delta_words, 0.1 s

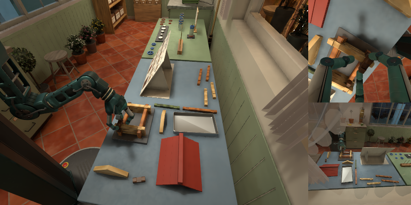R -163 566 431, 11 99 -8, -98 12 17, 46, tips 0 -23 149, 31 18 152, -30 18 152. Base. Camera 666, -2 71 70, 100 3 0

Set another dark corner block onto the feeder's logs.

R down 4 tipaway 0 close 15t500500500i484491495m516491495 B500500500
